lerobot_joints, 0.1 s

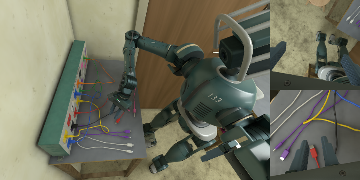R joints 88 49 -101 122 60 -60 49, 456 -122 91, 41 25 -88, 53 -85 1, 26. L joints 158 52 -119 98 -47 112 -135, 339 279 445, 0 0 -100, 0 -100 0, 110. Torso joints 413. Base. Camera 560 215 740, -33 -56 -76, -93 34 15
{"right_j1.pos": 88.1, "right_j2.pos": 49.3, "right_j3.pos": -101.0, "right_j4.pos": 121.9, "right_j5.pos": 60.4, "right_j6.pos": -59.8, "right_j7.pos": 48.7, "right_grip.pos": 23, "left_j1.pos": 158.3, "left_j2.pos": 51.5, "left_j3.pos": -118.5, "left_j4.pos": 98.0, "left_j5.pos": -46.5, "left_j6.pos": 112.1, "left_j7.pos": -135.3, "left_grip.pos": 100, "t1.pos": 413.2, "forward.pos": 0.0, "left.pos": 0.0, "turn_left.pos": 0.0}

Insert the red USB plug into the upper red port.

{"right_j1.pos": 85.2, "right_j2.pos": 52.8, "right_j3.pos": -104.4, "right_j4.pos": 126.0, "right_j5.pos": 56.2, "right_j6.pos": -55.1, "right_j7.pos": 44.2, "right_grip.pos": 23, "left_j1.pos": 158.3, "left_j2.pos": 51.6, "left_j3.pos": -118.5, "left_j4.pos": 98.0, "left_j5.pos": -46.6, "left_j6.pos": 112.1, "left_j7.pos": -135.4, "left_grip.pos": 100, "t1.pos": 413.3, "forward.pos": 0.2, "left.pos": 0.0, "turn_left.pos": 0.0}
